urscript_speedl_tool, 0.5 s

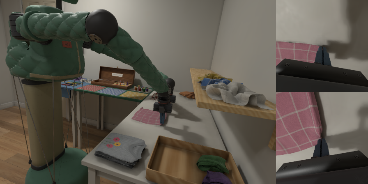R 187 405 858, 8 100 1, 94 -7 -33, 2. L 259 406 1064, 5 100 -6, 93 -7 -37, 2. Base. Camera 1213, 2 25 97, 100 -8 0

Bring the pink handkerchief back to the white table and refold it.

speedl(in_tool([0.002, -0.029, -0.062, -0.11, -0.02, -0.01]), a=5) # right
rq_move(255) # right
speedl(in_tool([-0.005, -0.027, -0.065, -0.10, -0.08, 0.02]), a=5) # left
rq_move(255) # left
set_base([0.000, 0.000, 0.000])
